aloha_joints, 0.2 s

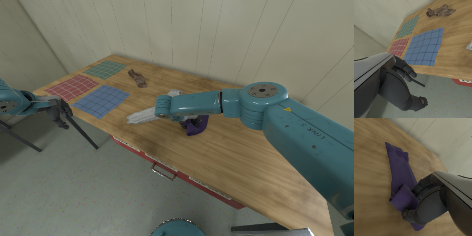R joints 90 3 -107 72 -120 104 -39, 549 -100 824, 3 -8 -100, 34 -94 8, 31, tips 16 28 123, 21 71 125, 4 76 124. L joints 97 75 -89 116 56 -71 65, 516 380 952, 0 0 -100, -95 -30 1, 50, tips 15 -14 124, 21 -79 125, 4 -79 125. Torso joints 261. Base. Head -5 48. Camera 165 -7 1314, 67 -6 -74, -9 -100 0
[1.688, 1.313, -1.554, 2.031, 0.977, -1.234, 1.128, 0.52, 0.015, -0.014, 0.124, 0.021, -0.079, 0.125, 0.004, -0.079, 0.125, 1.575, 0.056, -1.864, 1.248, -2.092, 1.809, -0.672, 0.32, 0.016, 0.028, 0.123, 0.021, 0.071, 0.125, 0.004, 0.076, 0.124, 0.261, 0.000, 0.000, 0.000, -0.087, 0.839]

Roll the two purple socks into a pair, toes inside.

[1.688, 1.313, -1.554, 2.031, 0.976, -1.234, 1.128, 0.52, 0.015, -0.014, 0.124, 0.021, -0.079, 0.125, 0.004, -0.079, 0.125, 1.574, 0.046, -1.867, 1.239, -2.092, 1.814, -0.674, 0.04, 0.017, 0.043, 0.118, 0.021, 0.058, 0.122, 0.004, 0.067, 0.123, 0.261, 0.000, 0.000, 0.000, -0.086, 0.839]
